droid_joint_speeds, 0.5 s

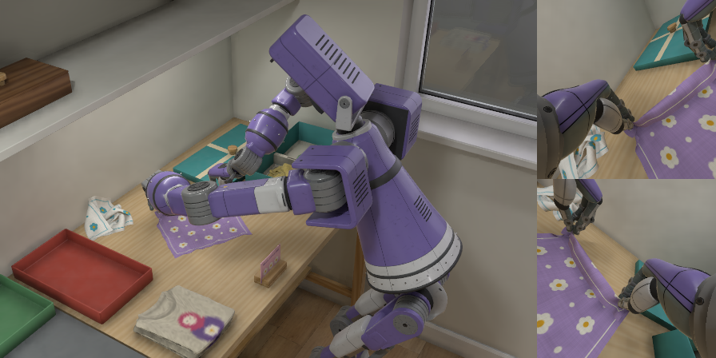R joints 117 23 -125 100 34 -70 113, 566 -90 52, 13 -11 -99, 97 -18 15, 0, tips 17 39 125, 22 51 126, 8 50 127, -12 47 122. L joints 101 24 -98 54 108 -26 -30, 685 69 53, 14 -11 -98, -69 71 -17, 0, tips 13 -40 125, 22 -49 125, 8 -51 127, -13 -47 121. Torso joints 425. Base. Camera -444 1368 1281, 41 -73 -55, -87 -49 0

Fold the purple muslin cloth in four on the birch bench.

[0.04, 0.02, 0.03, 0.09, 0.02, -0.04, -0.01, 1.00, 0.000, 0.000, 0.000, 0.000, 0.000, 0.000, 0.000, 0.000, 0.000, 0.000, 0.000, 0.000, 0.07, 0.08, -0.06, 0.14, -0.05, -0.01, 0.13, 1.00, 0.000, 0.000, 0.000, 0.000, 0.000, 0.000, 0.000, 0.000, 0.000, 0.000, 0.000, 0.000, 0.000, 0.000, 0.000, 0.000]
